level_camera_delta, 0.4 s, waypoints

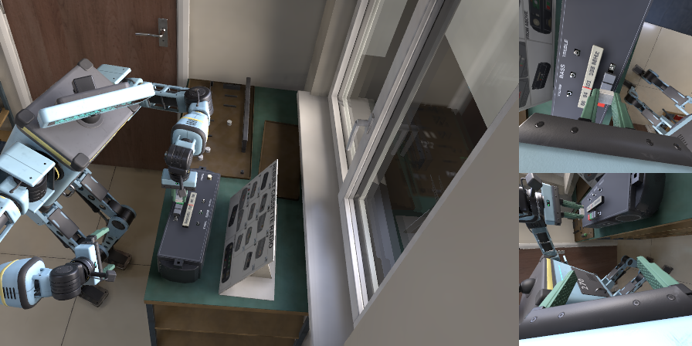R -301 1229 731, 26 52 81, 17 80 -57, 108. L -115 1274 980, -1 100 1, -100 -1 2, 23. Base. Camera 1461, 10 75 66, 99 -13 0

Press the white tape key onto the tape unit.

R500500500500500500500 L493519461499510500492 B500500500
